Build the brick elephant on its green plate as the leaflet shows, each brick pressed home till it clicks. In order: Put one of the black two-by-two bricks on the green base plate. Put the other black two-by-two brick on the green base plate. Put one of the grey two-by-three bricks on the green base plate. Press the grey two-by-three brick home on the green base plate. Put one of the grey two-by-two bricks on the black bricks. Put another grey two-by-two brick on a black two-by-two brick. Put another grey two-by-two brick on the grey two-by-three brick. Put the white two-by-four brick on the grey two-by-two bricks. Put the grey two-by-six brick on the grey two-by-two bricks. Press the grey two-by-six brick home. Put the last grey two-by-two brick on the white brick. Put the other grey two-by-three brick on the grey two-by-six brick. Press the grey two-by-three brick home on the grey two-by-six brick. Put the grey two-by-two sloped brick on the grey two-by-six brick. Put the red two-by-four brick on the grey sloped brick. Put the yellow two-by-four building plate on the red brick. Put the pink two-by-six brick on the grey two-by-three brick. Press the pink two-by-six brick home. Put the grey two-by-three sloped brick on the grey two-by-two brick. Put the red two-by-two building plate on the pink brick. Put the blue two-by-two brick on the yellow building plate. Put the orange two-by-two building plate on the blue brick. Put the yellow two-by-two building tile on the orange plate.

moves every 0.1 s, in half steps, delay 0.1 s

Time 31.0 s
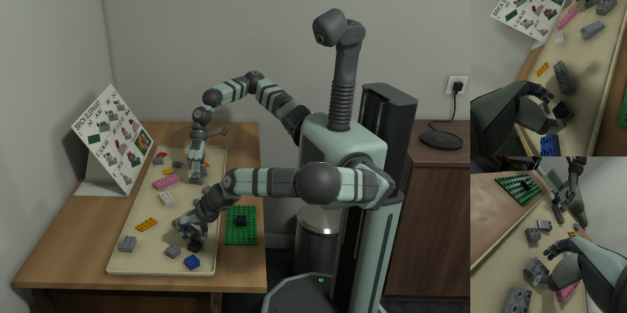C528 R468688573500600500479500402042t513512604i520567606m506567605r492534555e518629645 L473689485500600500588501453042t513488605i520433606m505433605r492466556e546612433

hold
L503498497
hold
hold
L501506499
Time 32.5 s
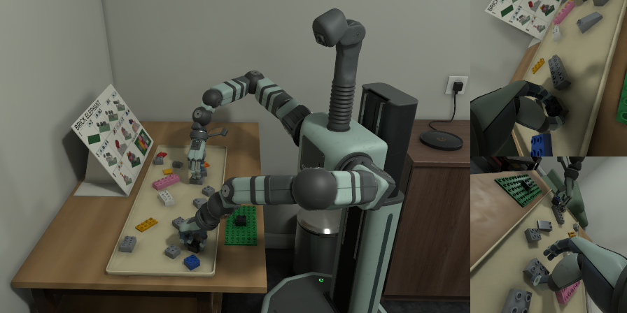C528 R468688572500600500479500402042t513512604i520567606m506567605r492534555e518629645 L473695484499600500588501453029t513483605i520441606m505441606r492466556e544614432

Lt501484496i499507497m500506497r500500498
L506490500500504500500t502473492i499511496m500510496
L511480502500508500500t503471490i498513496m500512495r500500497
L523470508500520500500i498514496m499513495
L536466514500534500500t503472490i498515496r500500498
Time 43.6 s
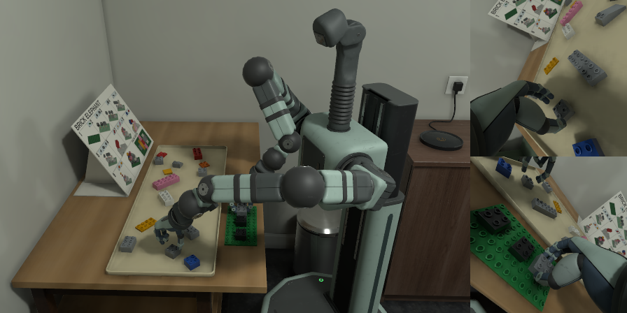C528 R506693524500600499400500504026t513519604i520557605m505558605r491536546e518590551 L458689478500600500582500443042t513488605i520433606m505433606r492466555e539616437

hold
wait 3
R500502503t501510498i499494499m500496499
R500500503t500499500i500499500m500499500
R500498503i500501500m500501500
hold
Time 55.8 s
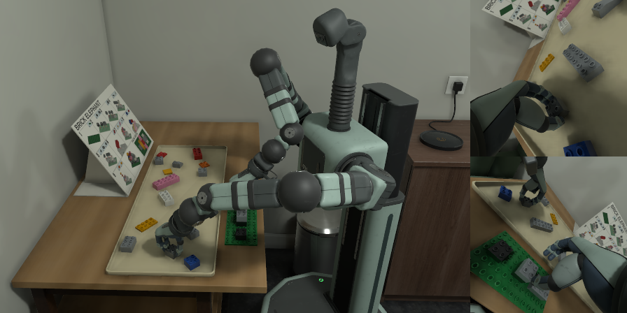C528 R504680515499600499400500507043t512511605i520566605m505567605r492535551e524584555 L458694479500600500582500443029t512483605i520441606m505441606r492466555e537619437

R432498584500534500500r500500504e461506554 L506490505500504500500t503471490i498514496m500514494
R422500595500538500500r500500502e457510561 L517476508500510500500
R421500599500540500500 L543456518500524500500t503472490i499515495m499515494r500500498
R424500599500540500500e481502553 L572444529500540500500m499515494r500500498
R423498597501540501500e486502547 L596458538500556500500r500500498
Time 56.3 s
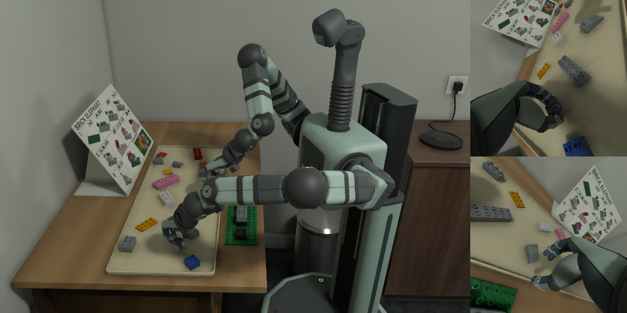C528 R484680539500600499408501540042t512511605i520566605m505567605r492534555e515585571 L465688481500600500574500433026t513481604i520442605m505442605r492466552e540616435

R421498596501540501500 L610480543500564500500
R420500597500540500500 L612494544501566499500r500500498
R418500599500540500500 L610500546501566499500
R421500599501540501500 L606500542500562500500e517492491
R423500597501540501500e481518512 L595498536500556500500t502472490r500499498e510494495
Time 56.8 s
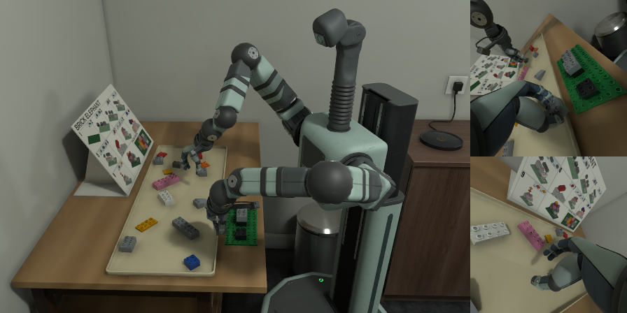C528 R461679566500600499430501571042t512511605i520567605m505567605r492534555e509588585 L494684492500600500523500403026t513481604i521443605m505442605r492466549e551609430

R421500596501538501500 L569500526501540499500
R420498595501538501500 L540504516500522497500
R421500596500540500500 L517508508499510499500
R423500597500540500500 L506512503r500499499
R425504592501536501500
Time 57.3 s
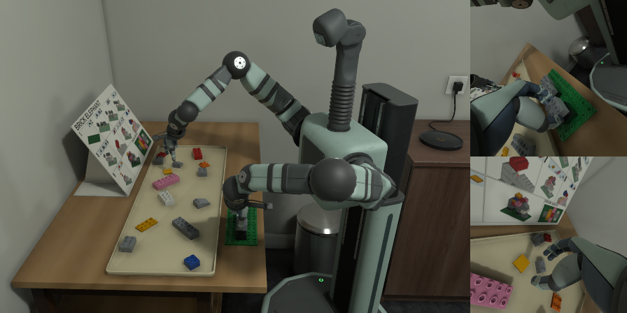C528 R439680592501600499461501592042t512511605i520567605m505567605r492534555e502595588 L507685497500600500497500400026t512481604i521443605m505442605r492465548e552608430

R433512580501532501500
R455526557501524501500
R474536533501514501500
R489530515
R499518504
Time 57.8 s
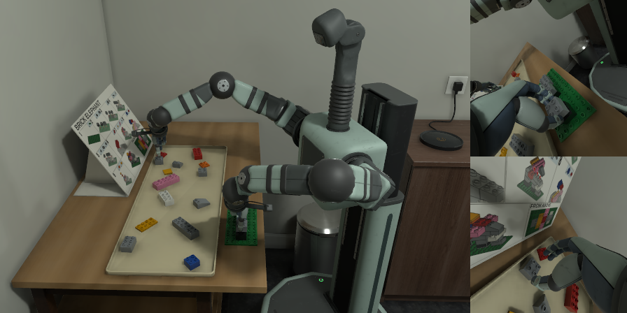C528 R425687608501600500483500599042t512511605i520567605m505567605r492534555e491611585 L507686497500600500497500400026t512481604i521443605m505442605r492464547e552608430

R504506498500500503500
hold
R501498499
hold
hold
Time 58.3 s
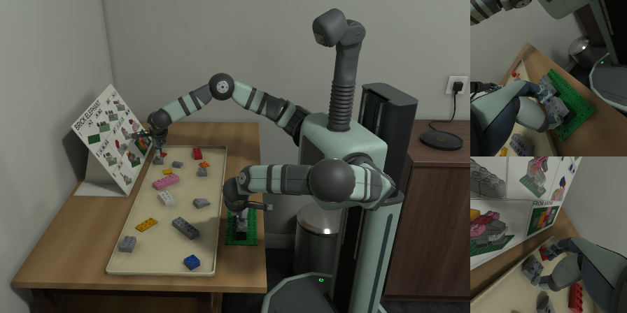C528 R425688608500600500483500599042t512511605i520567605m505567605r492534555e490613585 L507686497500600500497500400026t512481604i521443605m505442605r492464547e552608430

hold
hold
hold
R504498498
L501500499
Lt504472490
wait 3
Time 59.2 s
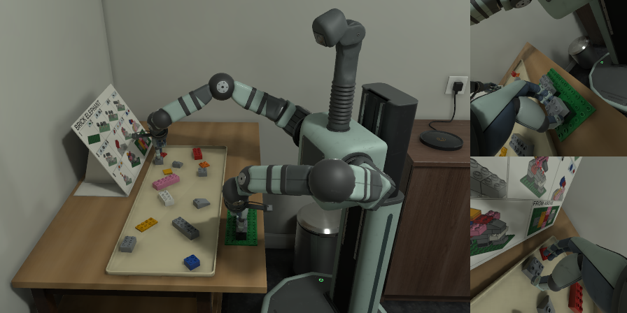C528 R425688608500600500483500599042t512511605i520567605m505567605r492534555e490612585 L507686497500600500497500400026t513481604i521443605m505443605r492464547e552608430

hold
hold
L501502501
L500506503
L501510501
L503512500
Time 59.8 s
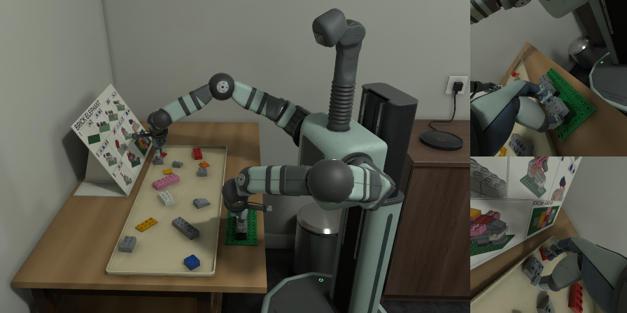C528 R425688608500600500483500599042t512511605i520567605m505567605r492534555e490612585 L506687497500600500497500400026t513481604i521443605m505443605r492464547e551608430

L503508503
L500502506
L500502500
L501502493
L504502496
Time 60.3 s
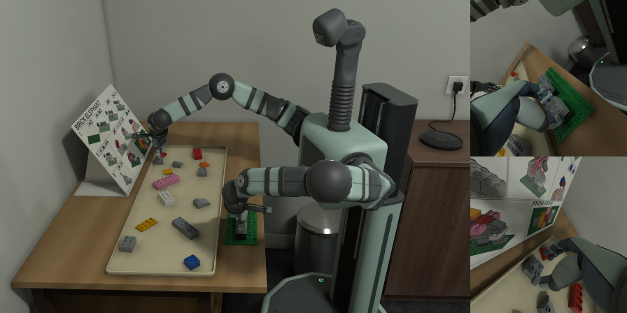C528 R425688608500600500483500599042t512511605i520567605m505567605r492534555e490612585 L506688498500600500497500400026t513481604i521443605m505443605r492464547e550609431

L506502503
L503500506
L497500506
L500500500
L507502493
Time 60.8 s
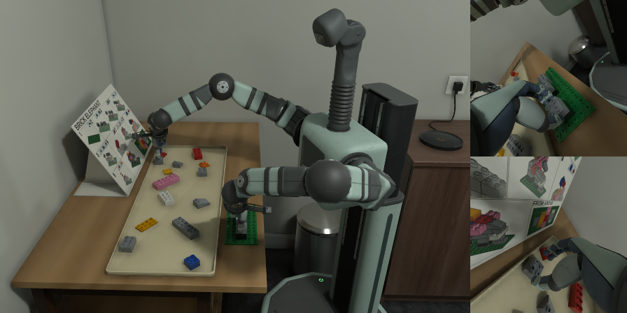C528 R425688608500600500483500599042t512511605i520567605m505567605r492534555e490612585 L506689498500600500497500400026t513481604i521443605m505443605r492464547e550609431

L505508494t502471490m500513495
L503514500
L501518501
L501518501
L503516500
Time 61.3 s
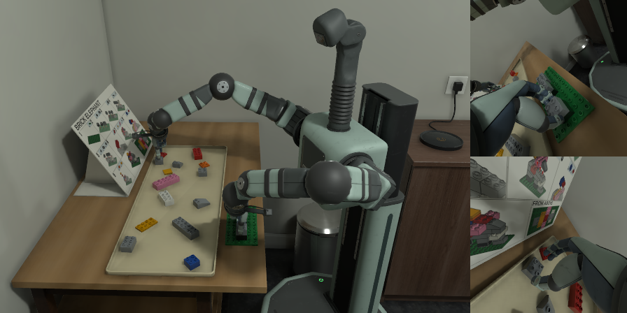C528 R425688608500600500483500599042t512511605i520567605m505567605r492534555e490612585 L506690498500600500497500400026t513481604i521443605m506443605r492464547e550609431

hold
L501516499
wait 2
R501506499 L501508499t501485497i499507499m499507498
R500514497 L503502500t500499500i500501500m500501500
R499520499 L503500500t500501500i500499500m500499500
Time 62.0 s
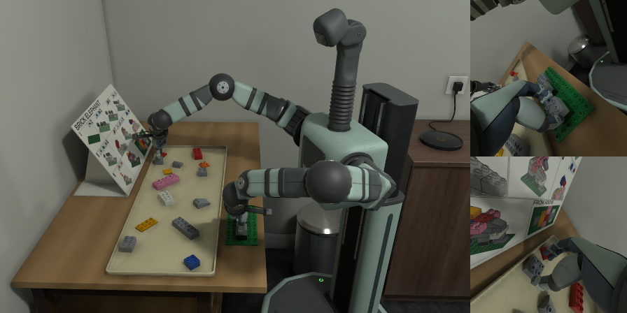C528 R425689608500600500483500599042t512511605i520567605m505567605r492534555e490613585 L506690498500600500497500400026t513482605i521443605m505443605r492464547e550609431

R501520499t500502500i500498500m500498500 L501498499
R504516501t500505500i500495500m500495500 Lt500500499i500499500m500499500
R504512501 L503496500
R503506500t500505500i500495500m500495500 L503486500t500504500i500496500m500496500
R503502500t500504500i500495500m500495500 L501474501t500507500i500492500m500492500r500501504
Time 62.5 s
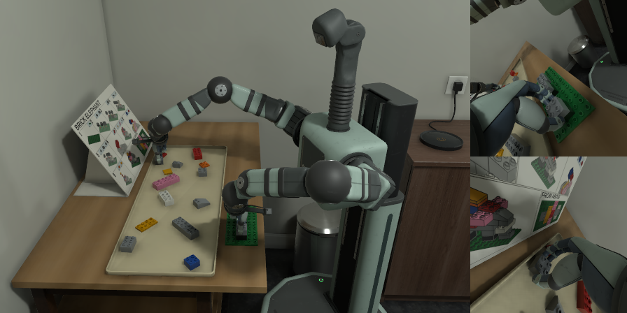C528 R425694608500600500483500599034t512515605i520562605m505562605r492534555e489615585 L506689497500600500497500400031t513484604i521441605m506441605r492464547e550609431

Rt500504500i500495500m500495500 L501446499499494501500t500506500i499493500
Rt500504500i500495500m500495500 L498420493499486501500t500502500r500501504
Rt501506499i499497499m500497499 L497412483500470500500r500501505e548480484
Rt502517496i499493498m500493497r500500498 L492418473501452499500
R504488496t503527491i498489496m500489495 L489446465500440500500t500499500r500501504
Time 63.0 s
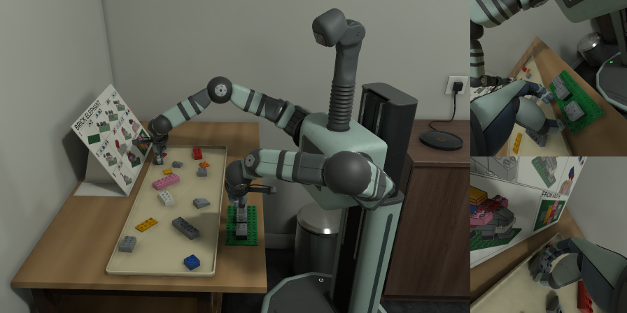C528 R425694608500600500483500599028t512517605i520558605m505558606r492534555e489616585 L505671495500600499515499401043t513489604i520434605m506433605r492466553e559603429

R508474491500496500500t503528490i498487496m500488495r500500497 L487472464500434500500r500500502
R523458478500488500500t503529490i498485496m500486495 L487488464500432500500
R543450460500482500500t502528490r500500498 L487496464500432500500
R563460438500472500500r500500498 L489500462500432500500
R578482422500462500500r500500498 L489500462499432501500
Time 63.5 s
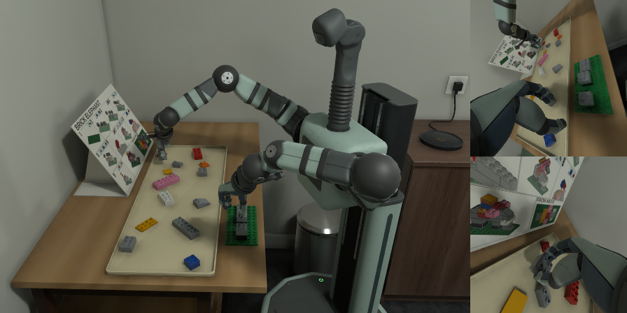C528 R432685601500600500473500596026t512520604i520558605m506558605r492534552e493606587 L501666485501600499570499429043t513488604i520434605m506433605r492466555e571602425

R585494415500458500500 L487500464499432501500
R588498412499458499500t503528490r500500498 L485500464500430500500e496482516
R588500412499458499500 L485498464501430501500e488478522
R589500411499458499500 L486498465499432501500e481470532
R589500411499458499500r500501498 L487498464500432500500
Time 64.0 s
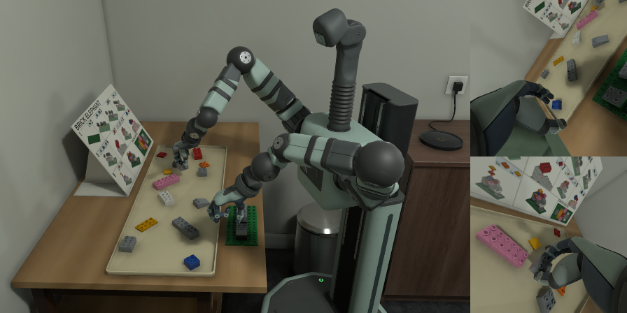C528 R455684577499600500438500578026t512520604i520558605m506558605r492534549e505592589 L497666474500600500599500487043t513488604i520434605m506433605r492466555e572597428

R588500412501458499500 L487500464500430500500
R586500414501458499500e523480461 L486500465500432500500
R588500412499458499500 L486498465499432501500
R588498412499458499500t504528490r499501499 L489498468499438501500
R586498414499458499500 L491498475501448501500
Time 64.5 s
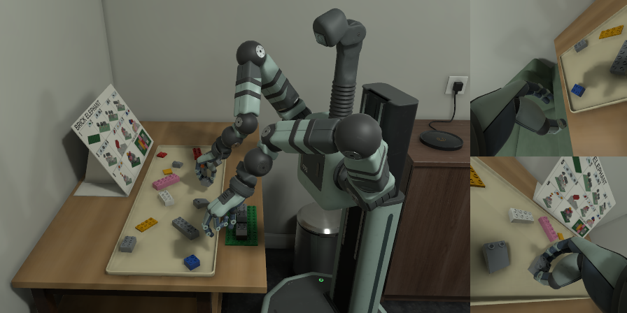C528 R479684553500600500412500547026t512520604i520558605m506558605r492535547e513585579 L493666464500600499587500549043t513488604i520434605m506433605r492466555e564589441

R588498412499458499500 L495500485501466501500
R586498414499458499500 L500500492500484500500
R581500420500462500500e534496449 L500500497500494500500
R573500428500466500500e528500455
R551500449499476499500
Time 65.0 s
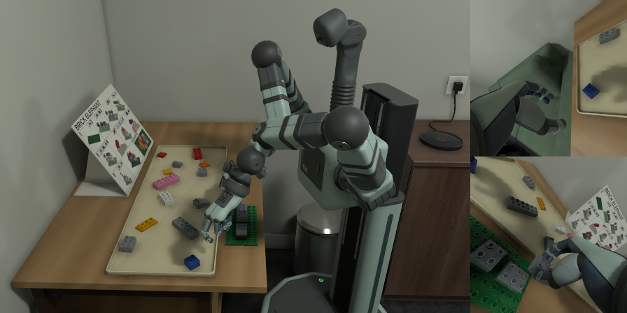C528 R501684530500600501401499510026t513519604i519558605m506558605r491536547e525581563 L491666461500600500574500568043t513488604i520434605m506433605r492466555e559587447

R529502472499486499500 L503498503
R514508488
R504510498499498499500
R501508501
R500502503
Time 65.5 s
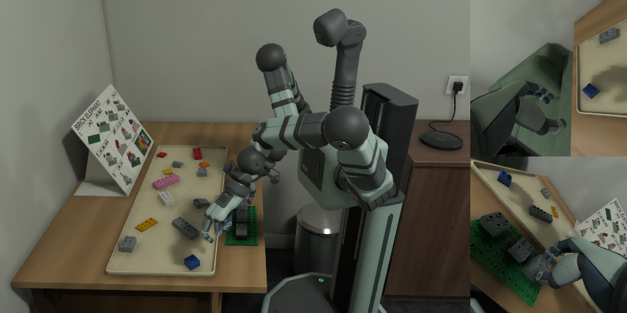C528 R507686524501600500400501501026t513519604i519558605m506558605r491536547e528582557 L492666461500600500574500567043t513488604i520434605m506433605r492466555e559587447

hold
L501498501
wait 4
R500500503
L500498503
R500500503i499486496m498485494
hold
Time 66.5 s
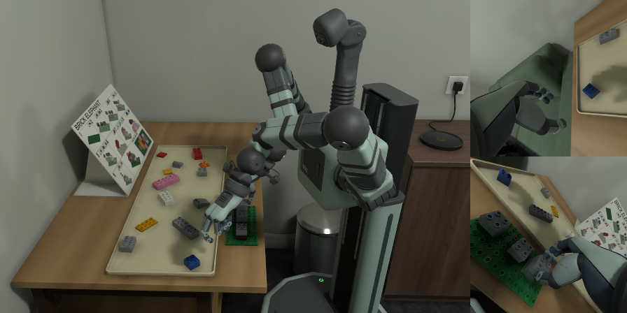C528 R507686524501600500400501501026t513519604i519558605m506558605r491536547e527582557 L491666461500600500574500567043t513488604i520434605m506433605r492466555e559587447

hold
L503500503
hold
hold
hold
R501500501499496504500
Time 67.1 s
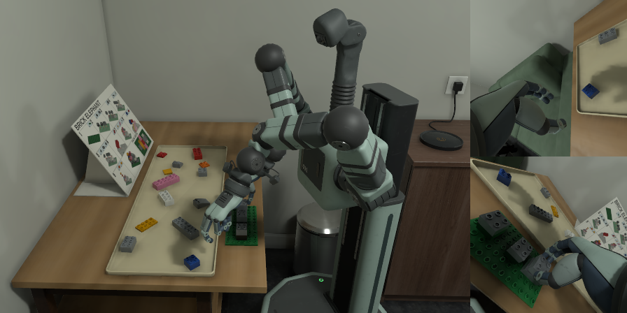C528 R507686524501600500400501501026t513519604i520558605m505558605r491536547e527582557 L491666461500600500574500567043t513488604i520434605m506433605r492466555e559587447

R501502501495494506500
R503506500 L501498501
R503510500
R497506503
R495502506t502528490m499487495
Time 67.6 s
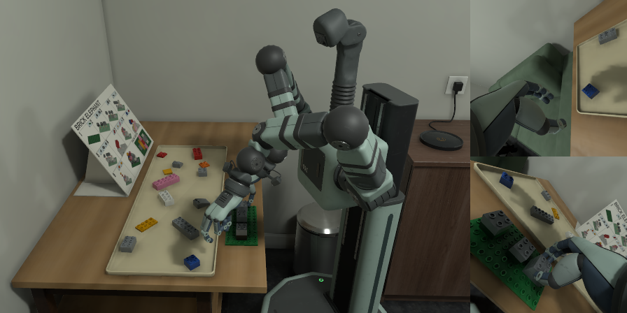C528 R507687524498600498400498498026t513519605i520557605m505557605r491536547e528583555 L491666461500600500574500567043t513488604i520434605m506433605r492466555e559587447

R502502504
R509500503
R506500500
R498500496
R496500502
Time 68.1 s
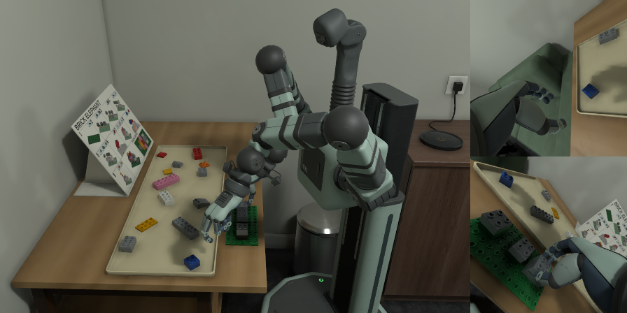C528 R507687524498600498400498498026t512519604i520558605m504557605r491536547e528582555 L491666461500600500574500567043t513488604i520434605m506433605r492466555e559587447

R497500509
R503500506
R508500497
R506506497
R500512503
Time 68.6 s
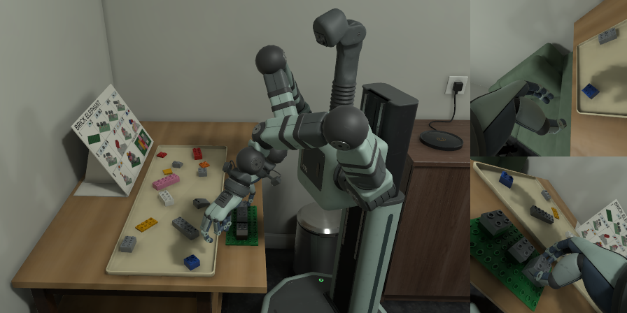C528 R507688524498600498400498498026t512519604i520558605m504557605r491536547e528582555 L491666461500600500574500567043t513488604i520434605m506433605r492466555e559587447

R499518504
R500520503
hold
hold
hold
hold
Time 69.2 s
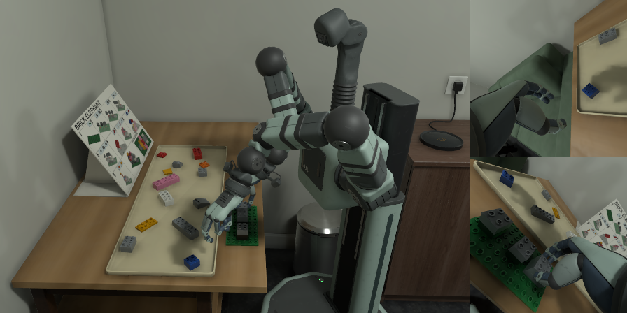C528 R507689524498600497400498498025t512519604i520557605m504557605r491536547e527583554 L492666461500600500574500567043t513488604i520434605m506433605r492466555e559587447

hold
R500508503t501515496i499493498m501493498
R500502503t501500500i500499500m500499500
R500500503t500499500i500501500m500501500
R502498504
R503498503501500501500t500501500i500502500m499501500
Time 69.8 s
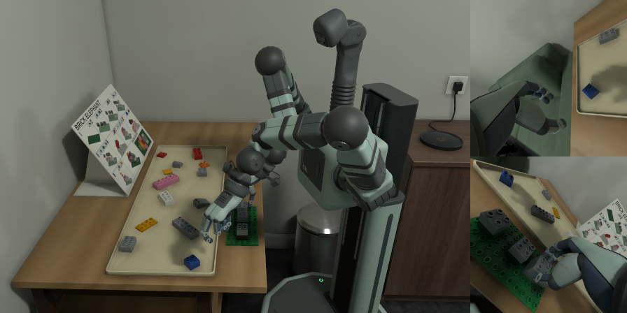C528 R506688524498600497400498498029t512516605i520558605m504558605r491536547e527583555 L491666461500600500574500567043t513488604i520434605m506433605r492466555e559587447

R501496501t500501500m500501500
R501486501t500496500i500505500m500505500
R500476503t500493500i500507500m501510500r500499504
R493468504500498500500t500495500m501507500r500499505
R482464508500496500500t500498500r500500506
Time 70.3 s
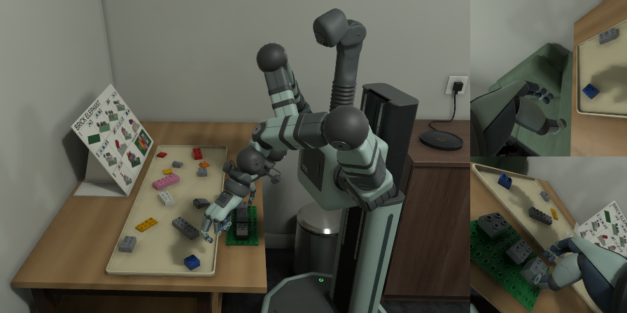C528 R506685524498600498400498498040t512512605i520564605m504565605r491535548e529581557 L491666461500600500574500567043t513488604i520434605m506433605r492466555e559587447

R454476517500490500500t500501500r501499505
R426492524500482500500r501499504
R403500530500476500500e420528592
R389500536501474499500
R384500539501474499500
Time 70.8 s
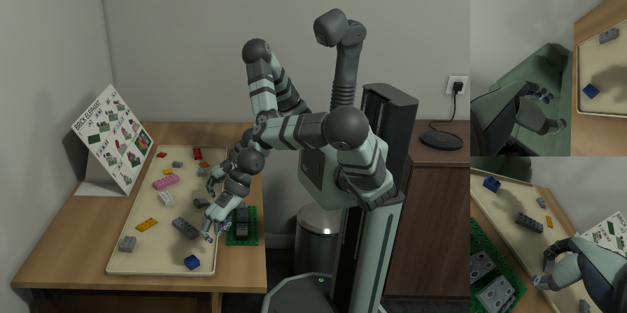C528 R488681529499600498401499483042t512512605i520566605m505567605r492534555e517582575 L491666461500600500574500567043t513488604i520434605m506433605r492466555e559587447

R385500538501472501500
R388500538501472501500
R388502538501472501500
R394504535501474501500
R408510529503476500500
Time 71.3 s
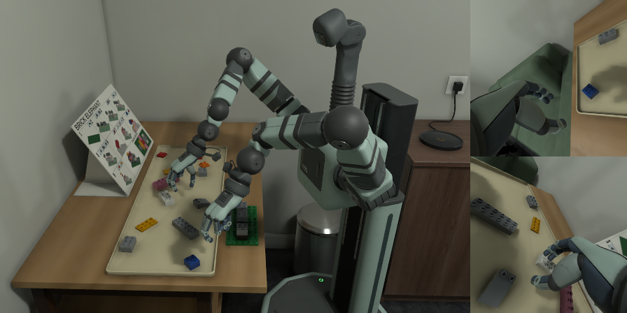C528 R456681539500600499409500459042t512512605i520566605m505567605r492534555e504596603 L491666461500600500574500567043t513488604i520434605m506433605r492466555e559587447

R436522519501484501500
R465532511501490501500
R487526505
R500516500
hold
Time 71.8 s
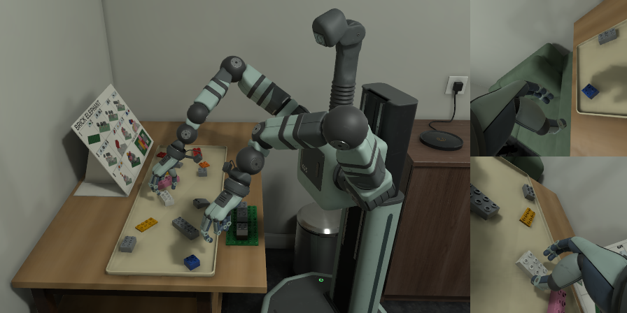C528 R443687543501600500414501449042t512512605i520566605m505567605r492534555e499604606 L491666461500600500574500567043t513488604i520434605m506433605r492466555e559587447

R503502500
hold
hold
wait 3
R503496497
hold
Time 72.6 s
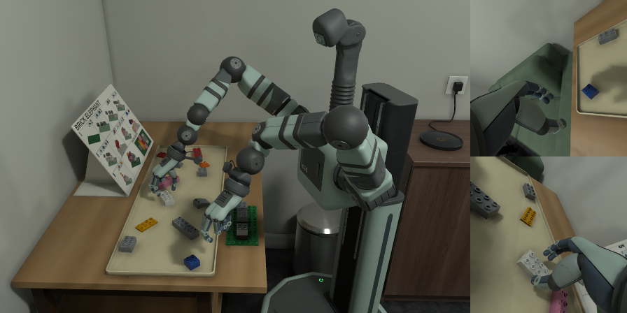C528 R443688543500600500414500450042t512512605i520566605m505567605r492534555e499604606 L491666461500600500574500567043t513488604i520434605m506433605r492466555e559587447

hold
hold
R503506497
R503514497
R503518497
R503518500t500502500i500498500m500499500
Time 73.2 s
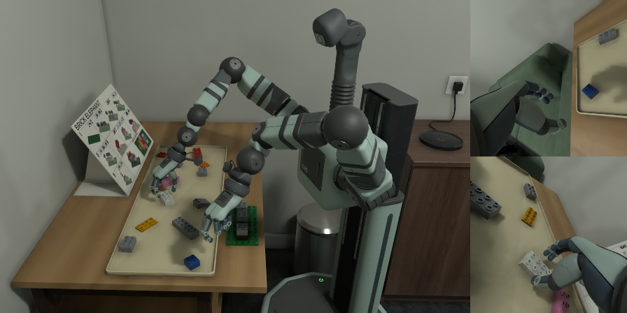C528 R443690542500600500414500450042t512512605i520566605m505567605r492534555e498605605 L491666461500600500574500567043t513488604i520434605m506433605r492466555e559587447

R503516500t500505500i500495500m500495500
R503512500
Rt500505500i500495500m500495500
R501502501t500505500i500495500m500496500
Ri500495500m500496500
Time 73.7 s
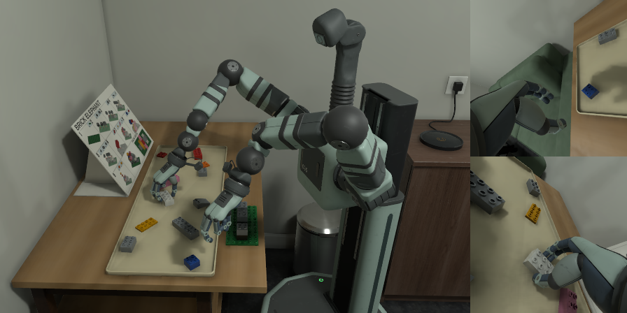C528 R443693542500600500414500450033t512516605i520561605m505562605r492534555e497607604 L491666461500600500574500567043t513488604i520434605m506433605r492466555e559587447

Rt500501500i500499500m500496500
Rt500505499i500497500m500498500
R503498500t501516496i499492498m500494498r500500498
R510490498500496500500t502526491i499487496m500489496
R521476495500490500500t503528490i498486495m500488495r500500497e507494512
R546450486499480501500t503528490i498485496m500486495e521482525
